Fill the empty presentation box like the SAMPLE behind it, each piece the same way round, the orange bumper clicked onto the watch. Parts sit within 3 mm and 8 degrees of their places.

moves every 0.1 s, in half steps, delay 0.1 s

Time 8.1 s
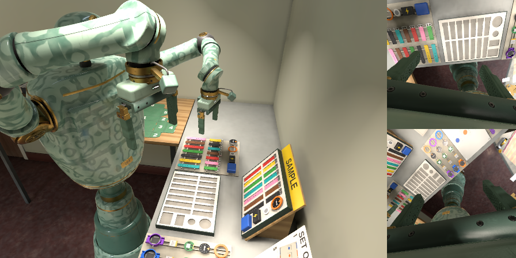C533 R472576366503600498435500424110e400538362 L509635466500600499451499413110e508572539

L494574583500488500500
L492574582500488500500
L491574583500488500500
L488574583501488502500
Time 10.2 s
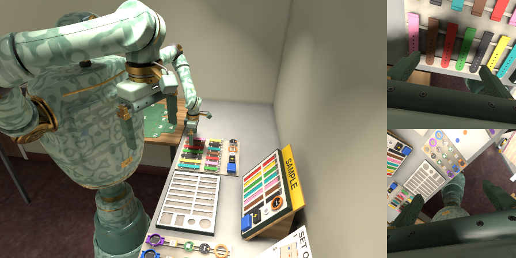C533 R472576366503600498435500424110e400538362 L495699536500600501482500402110e470593581

L505536511499498498460e528502485
L503548508e546508479
L500542503e538510480
L500528500500500500460
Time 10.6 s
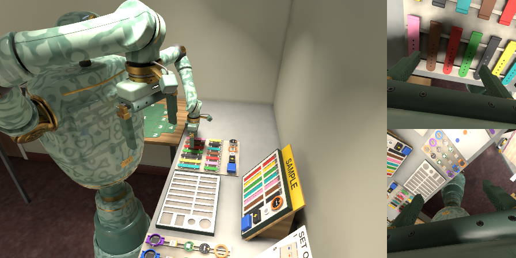C533 R472576366503600498435500424110e400538361 L496706538501600500483500401095e476594579

L498512501500500500461
L498502501
hold
hold
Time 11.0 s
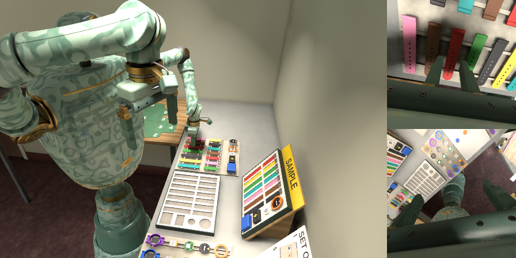C533 R472576366503600498435500424110e400538361 L496710538500600500483500402031e479596577

L500512500
L499524498
L499522498
L500514500
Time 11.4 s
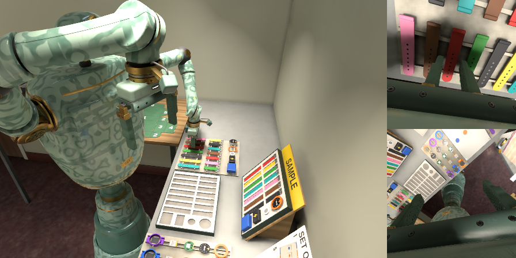C533 R472576366503600498435500424110e400538361 L496712538500600500483500402031e481597575

L498508501
L498504501
hold
hold
